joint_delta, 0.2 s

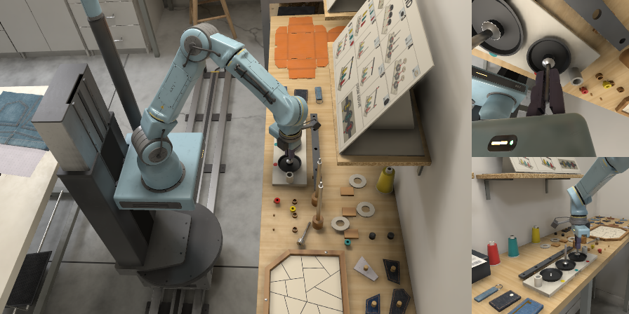R joints -32 31 -55 104 10 70 82, 528 -51 74, 0 0 -100, 71 -71 0, 7. Torso joints 405. Base. Camera 535 -960 1169, -13 63 -77, 99 8 -10

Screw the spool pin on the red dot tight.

R457534421507545528697493 B500500500
